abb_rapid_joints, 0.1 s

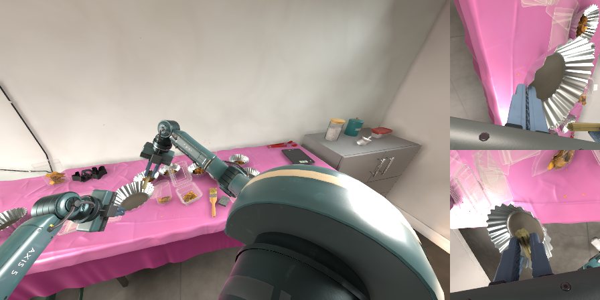R joints 48 38 -15 76 -117 96 58, 588 -333 252, 32 39 -86, -66 -56 -50, 15. L joints 64 -13 -60 46 -124 61 -105, 579 -190 182, 26 -53 -81, 35 -73 59, 2. Torso joints 421. Camera 76 -78 635, 45 -74 -49, -85 -52 0
T_ROB_R: MoveAbsJ [48.4,37.6,-14.8,75.5,-116.8,95.9,58.0], vmax, fine, tool0;
T_ROB_R: g_MoveTo 14.9;
T_ROB_L: MoveAbsJ [64.4,-13.1,-60.3,46.4,-123.7,60.6,-105.5], vmax, fine, tool0;
T_ROB_L: g_MoveTo 1.7;
Set_torso [420.6];

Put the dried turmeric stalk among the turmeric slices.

T_ROB_R: MoveAbsJ [45.4,42.1,-16.0,80.3,-115.6,92.1,40.3], vmax, fine, tool0;
T_ROB_R: g_MoveTo 10.8;
T_ROB_L: g_MoveTo 0.0;
